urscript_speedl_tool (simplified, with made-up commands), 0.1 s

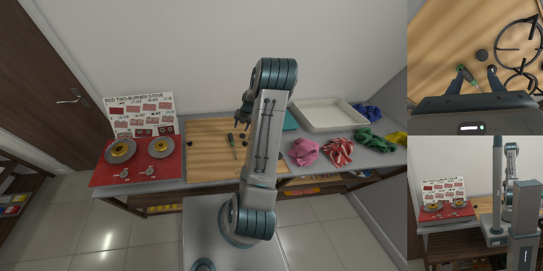R 238 643 589, -1 100 0, 89 1 -45, 57. Base. Camera 759, 0 78 63, 100 0 0

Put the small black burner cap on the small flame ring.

speedl(in_tool([0.065, 0.063, 0.063, 0.01, -0.01, 0.16]), a=5)
rq_move(123)
set_base([0.000, 0.000, 0.00])
